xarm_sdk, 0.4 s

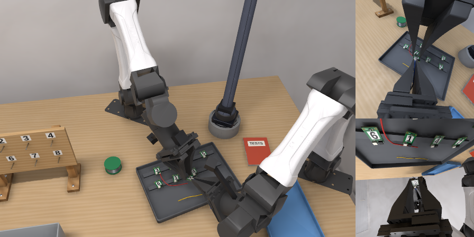R 270 -19 81, 24 71 -66, -94 33 1, 17. L 286 17 94, -27 -80 -54, -95 32 0, 5. Camera 732 169 795, -64 -29 -71, -41 91 0
right.set_servo_cartesian([269.6, -19.1, 80.7, 178.8, 48.4, -110.0])
right.set_gripper_position(190)
left.set_servo_cartesian([286.5, 16.6, 93.8, -179.8, -57.4, -109.0])
left.set_gripper_position(51)

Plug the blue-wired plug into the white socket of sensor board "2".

right.set_servo_cartesian([269.6, -18.9, 80.4, 178.7, 48.4, -110.1])
right.set_gripper_position(77)
left.set_servo_cartesian([286.7, 16.5, 93.7, -179.9, -57.3, -108.7])
left.set_gripper_position(102)
